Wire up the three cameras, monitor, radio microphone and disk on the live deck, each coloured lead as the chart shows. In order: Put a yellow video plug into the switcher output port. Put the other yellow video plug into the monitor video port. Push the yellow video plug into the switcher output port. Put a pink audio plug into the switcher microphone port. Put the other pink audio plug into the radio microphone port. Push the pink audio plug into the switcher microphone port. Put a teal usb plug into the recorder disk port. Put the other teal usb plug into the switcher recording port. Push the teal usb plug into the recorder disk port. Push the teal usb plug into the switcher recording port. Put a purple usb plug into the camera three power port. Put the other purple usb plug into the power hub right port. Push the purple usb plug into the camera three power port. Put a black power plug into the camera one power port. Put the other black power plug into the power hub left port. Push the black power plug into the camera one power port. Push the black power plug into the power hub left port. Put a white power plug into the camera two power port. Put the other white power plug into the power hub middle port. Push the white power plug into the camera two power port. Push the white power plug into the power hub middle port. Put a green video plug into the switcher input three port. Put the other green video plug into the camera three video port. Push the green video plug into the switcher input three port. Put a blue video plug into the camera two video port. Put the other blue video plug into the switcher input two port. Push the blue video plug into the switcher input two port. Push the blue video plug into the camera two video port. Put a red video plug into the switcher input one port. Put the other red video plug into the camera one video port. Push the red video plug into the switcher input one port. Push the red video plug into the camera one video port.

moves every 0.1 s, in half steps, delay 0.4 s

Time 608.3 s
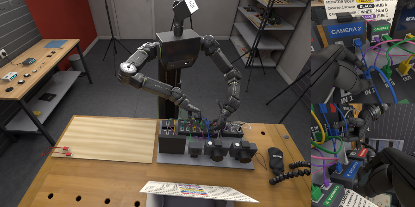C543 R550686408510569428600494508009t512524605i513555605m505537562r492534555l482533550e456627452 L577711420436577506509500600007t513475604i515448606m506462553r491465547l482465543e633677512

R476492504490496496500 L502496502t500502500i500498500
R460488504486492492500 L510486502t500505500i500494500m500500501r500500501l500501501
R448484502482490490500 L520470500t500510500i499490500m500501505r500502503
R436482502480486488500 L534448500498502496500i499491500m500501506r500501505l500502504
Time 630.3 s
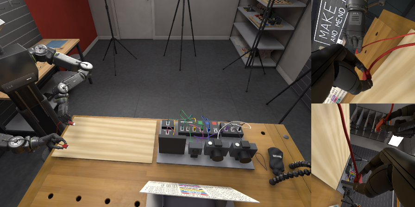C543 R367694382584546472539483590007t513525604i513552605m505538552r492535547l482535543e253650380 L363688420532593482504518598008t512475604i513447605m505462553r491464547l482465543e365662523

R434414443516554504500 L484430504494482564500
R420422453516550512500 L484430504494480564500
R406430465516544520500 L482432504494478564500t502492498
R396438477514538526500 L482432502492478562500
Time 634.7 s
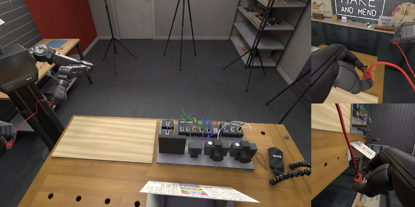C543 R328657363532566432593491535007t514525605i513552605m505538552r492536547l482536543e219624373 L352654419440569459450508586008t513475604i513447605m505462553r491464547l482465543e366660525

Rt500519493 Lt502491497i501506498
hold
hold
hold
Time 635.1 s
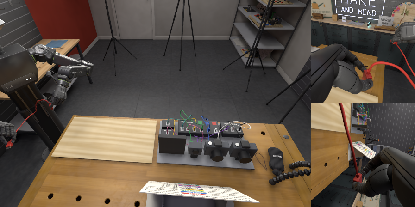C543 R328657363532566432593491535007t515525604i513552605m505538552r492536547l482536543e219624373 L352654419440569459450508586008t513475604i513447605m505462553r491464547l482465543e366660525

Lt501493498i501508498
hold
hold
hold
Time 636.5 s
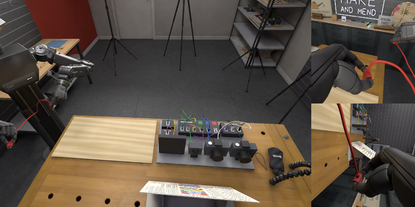C543 R329658366531566432594491534007t514525604i513552605m505538552r492536547l482536543e223624379 L354654422440569460451508587008t513474604i513446605m505462553r491464547l482465543e371660530

Rt503519493 B496567483
B496569483
B496570483
B495568484
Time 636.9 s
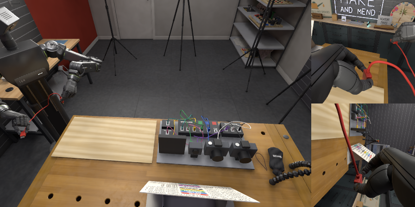C543 R337657380529566431595491531007t511525604i513552605m505538552r492536547l482536543e229624393 L363653434438569461454508588008t513474604i513446605m505462553r491464547l482465543e381660540

B495565484
B496560485
B497554487
B497546489
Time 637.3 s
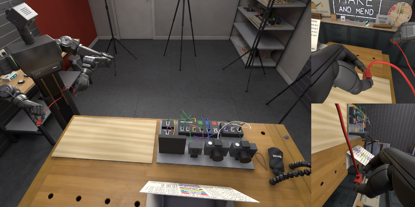C543 R350657400525566429596491526007t512525604i513552605m505538552r492536547l482536543e244624422 L379654453436569465459508591008t513474604i513446605m505462553r491464547l482465543e405660559

B497537491
B498527493
B499517496
Lt500493499
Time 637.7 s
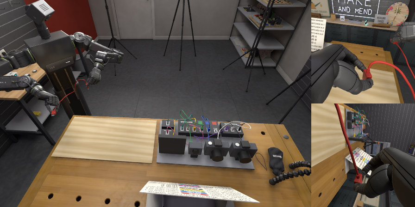C543 R359657414522566428597491522007t512525604i513552605m505538552r492536547l482536543e252624437 L390653466435568467462509592008t513474604i513446605m505462553r491464547l482465543e417660569

B501504499
Rt504519494 B504506498
B507511496
B510515495
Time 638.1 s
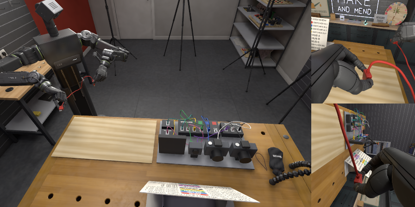C543 R365657422521566428598492520007t512525604i513552605m505538552r492536547l482536543e258624447 L397653473434568468464508593008t513474604i513446605m505462553r491464547l482465543e426660575

B512519495
B515524494
B517528492
B520532490
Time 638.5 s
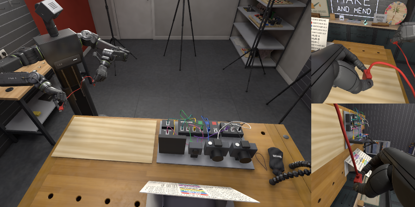C543 R366657421521566428598491520007t513525604i513552605m505538552r492536547l482536543e262624448 L398653472434569469465508593008t513475605i513447605m505462553r491464547l482465543e431660575

B522535489
B524539488
B526543487
B529546487
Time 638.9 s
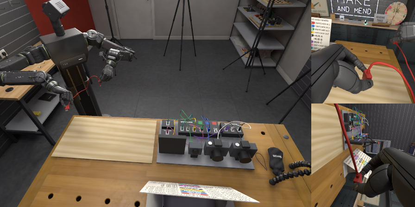C543 R375657422519566427598491518007t513525604i513552605m505538552r492536547l482536543e272624451 L409654472434569470467508594008t513475605i513447605m505462553r491464547l482465543e444660574

B531549486
B533552485
B535555483
B536557483
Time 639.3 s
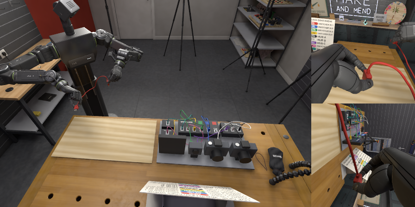C543 R389657422516566427599491514007t513525604i513552605m505538552r492536547l482536543e288624455 L425653472433569473470508595008t513475605i513447605m505462553r491464547l482465543e464660572

B537559482
B539561482
B540563481
B541564481
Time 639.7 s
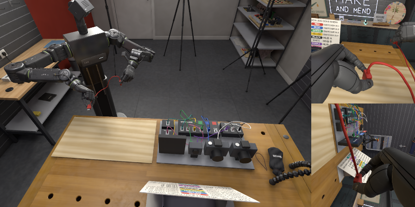C543 R408657422513566426599491510007t513525604i513552605m505538552r492536547l482536543e308624460 L446653470431569476474508596008t513475605i513447605m505462553r491464547l482465543e490660568

B541566480
B542567480
B543567480
Rt501520493 B543567480
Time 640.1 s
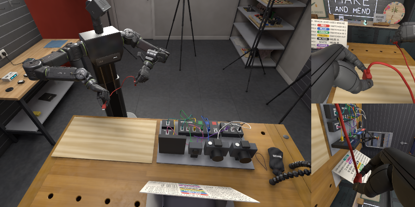C543 R430657421509566426600491505007t513525604i513552605m505538552r492536547l482536543e332624464 L470653467430569479479508597008t513475605i513447605m505462553r491464547l482465543e519660563

B543568480
B543568480
B543567480
B542566480
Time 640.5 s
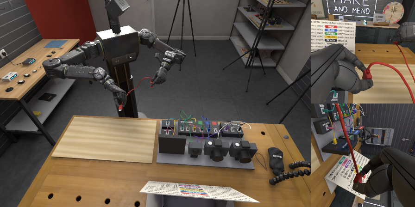C543 R450657419506566425600491500007t513525604i513552605m505538552r492536547l482536543e352624466 L493653463429569483484508598008t513475605i513447605m505462553r491464547l482465543e543660557

B541565481
Lt502492497 B540564481
B539562482
B539561482
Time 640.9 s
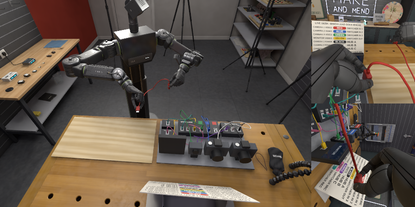C543 R477657415501566425599491493007t512525604i513552605m505538552r492536547l482536543e385624468 L522654456428569487491508599008t513475605i513447605m505462553r491464547l482465543e582660545

B537559483
B536556483
B534553484
B532551485
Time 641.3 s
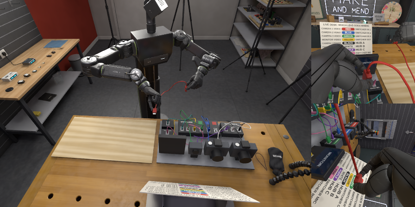C543 R496657411497566425599491489007t512525604i513552605m505538552r492536547l482536543e404624469 L543654449428569491495508600008t513475604i513446605m505462553r491464547l482465543e604660537

B530548486
B528545486
Rt503520493i503482493 B526542487
B524538489
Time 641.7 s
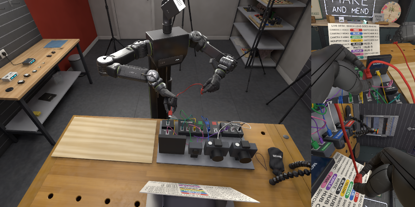C543 R516657405493566425598491484007t512525604i513552605m505538552r492536547l482536543e426624467 L565654442427568494500508600008t514475604i513446605m505462553r491464547l482465543e629660527

B521534490
Lt500493498 B519530491
B516527492
B514522494
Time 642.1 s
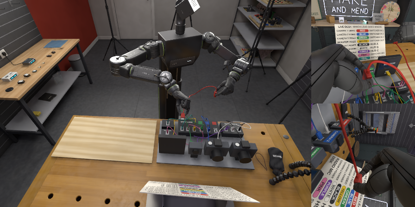C543 R531657400491566426598491480007t512525604i513552605m505538552r492536547l482536543e444624466 L581654435427569497504508600008t514475604i513446605m505462553r491464547l482465543e649660517

B511518495
B509514496
B506510497
B503505498
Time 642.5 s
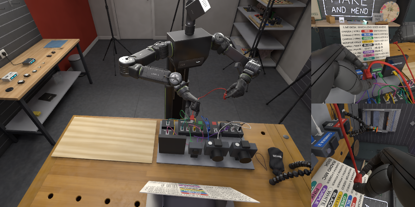C543 R542657397489566426597491477007t512525604i513552605m505538552r492536547l482536543e456624465 L593654430427568499507508599008t513475604i513446605m505462553r491464547l482465543e663660511

hold
hold
hold
hold
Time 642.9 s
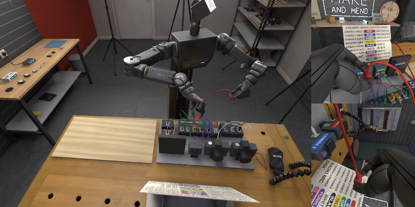C543 R547657395488566426597491476007t512525604i513552605m505538552r492536547l482536543e462624464 L599654427427568500508508599008t513475604i513446605m505462553r491464547l482465543e669660507

hold
hold
hold
hold
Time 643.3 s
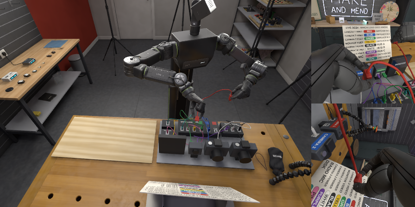C543 R546657395488566426597491476007t512525604i513552605m505538552r492536547l482536543e462624464 L598653428427569500508508599008t513475604i513446605m505462553r491464547l482465543e669660507

hold
hold
hold
hold
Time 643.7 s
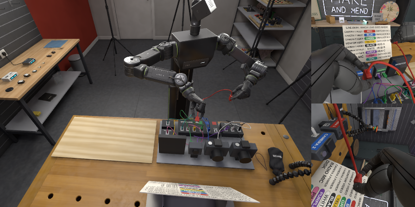C543 R547657395488566426597491476007t512525604i513552605m505538552r492536547l482536543e462624464 L598654427427569500508508599008t513475604i513446605m505462553r491464547l482465543e669660507

R504508508500494500500 L496518498
R508520514500490500500t504520493 L490540494502500498500
R512534522500482500500 L484570488504500496500
R516544526500478500500 L480590482506500494500
R518552530500472500500 L478606478506500494500
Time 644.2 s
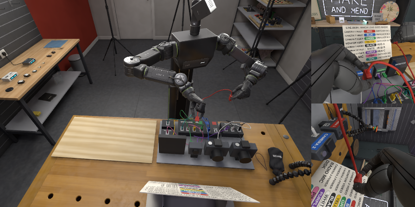C543 R547657395488566426597491477007t512525604i513552605m505538552r492536547l482536543e462624464 L598654427427569500508508599008t513475604i513446605m505462553r491464547l482465543e669660507

R522558532500468500500 L476616478506500494500t501491498i501510497
R522562536500466500500 L476620478506500494500t501489497i501512496
R524564536500466500500 L476620480506500494500t502487496i502513496
R522562534500468500500 L476618482506500494500t502485495i503515495
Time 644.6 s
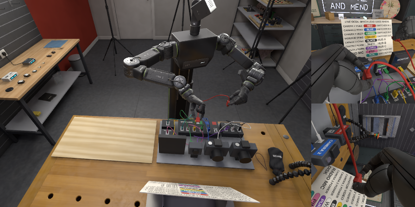C543 R549663398494566425598491485007t514525604i513552605m505538552r492536547l482536543e461625465 L596664425428570502508506599008t513475604i513446605m505462553r491464547l482465543e667664507

R520558532500470500500 L480614488t502483494i503516494
R518546528500474500500 L484604494502500496500t502482494i502517494
R514538524500478500500 L488588498
R510524516t501520493 L492570502
